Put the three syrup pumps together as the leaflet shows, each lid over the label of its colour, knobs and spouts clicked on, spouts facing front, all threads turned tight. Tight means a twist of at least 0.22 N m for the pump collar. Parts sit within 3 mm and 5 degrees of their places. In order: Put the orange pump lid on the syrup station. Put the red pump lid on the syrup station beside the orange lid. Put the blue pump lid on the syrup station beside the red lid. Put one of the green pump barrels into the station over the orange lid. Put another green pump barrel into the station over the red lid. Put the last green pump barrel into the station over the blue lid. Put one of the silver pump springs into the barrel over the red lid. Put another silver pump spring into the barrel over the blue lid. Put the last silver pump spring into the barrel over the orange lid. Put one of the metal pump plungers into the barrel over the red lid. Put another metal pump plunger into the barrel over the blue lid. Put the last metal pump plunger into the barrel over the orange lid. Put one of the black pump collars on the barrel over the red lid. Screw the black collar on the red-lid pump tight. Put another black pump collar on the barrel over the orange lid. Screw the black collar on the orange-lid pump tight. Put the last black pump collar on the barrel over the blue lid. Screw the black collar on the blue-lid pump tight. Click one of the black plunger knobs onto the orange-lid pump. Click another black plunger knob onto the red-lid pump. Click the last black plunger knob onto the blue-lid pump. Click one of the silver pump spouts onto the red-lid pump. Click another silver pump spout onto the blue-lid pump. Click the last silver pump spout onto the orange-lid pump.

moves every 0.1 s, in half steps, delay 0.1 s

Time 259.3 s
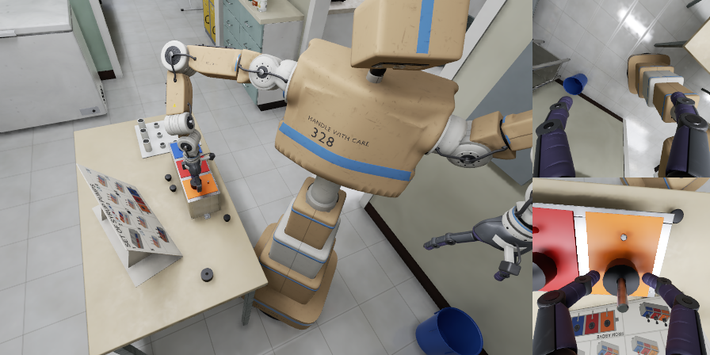C551 R453729422500600499553499415056t500464646i500536646e446617459 L625633308500600500410500543126t500574646i500426647e669547344

R504498502500392502500
R504498500500390502500
R502498500500392500500
R502496500500390500500
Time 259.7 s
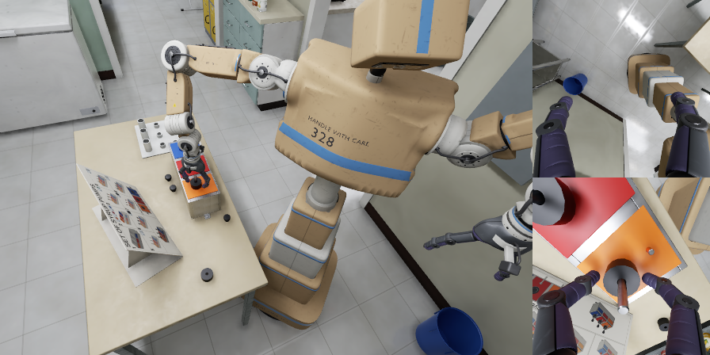C551 R453729422500600499598500478056t500464646i500536646e447617459 L625633308500600500410500543126t500574646i500426647e669547344

R502496502500390502500
R504498502500392502500
R504498502500392502500
R502496500500390502500
